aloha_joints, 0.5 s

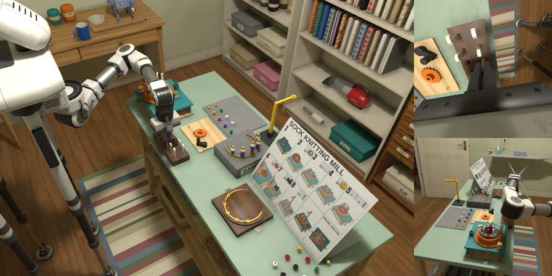R joints -34 100 81 128 76 91 -6, 552 -192 87, 0 0 -100, -100 -1 0, 5. Torso joints 547. Base. Camera 179 -1167 1083, 36 62 -69, 86 -50 0
[-0.592, 1.748, 1.407, 2.241, 1.328, 1.591, -0.107, 0.05, 0.547, 0.000, 0.000, 0.000]

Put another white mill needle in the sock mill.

[-0.711, 1.801, 1.319, 2.093, 1.242, 1.667, -0.092, 0.00, 0.547, 0.000, 0.000, 0.000]
